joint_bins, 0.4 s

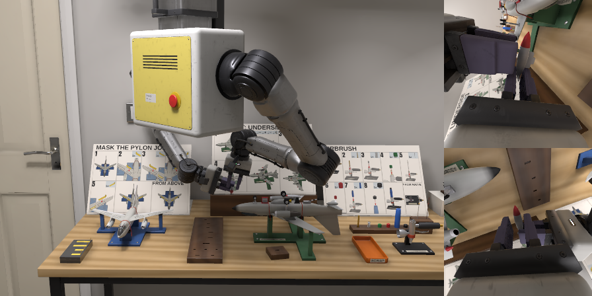R joints 43 8 -84 105 -129 89 51, 297 99 179, -12 17 -98, -64 74 21, 23. L joints 53 52 -126 117 -77 -42 -146, 320 136 159, 58 -76 -30, -17 25 -95, 11. Torso joints 692. Base. Camera -791 -967 643, 68 70 -21, 72 -69 0

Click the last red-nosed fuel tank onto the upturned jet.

125 127 125 121 124 122 125 63 128 128 128 128 128 128 128 1 128 128 128 128
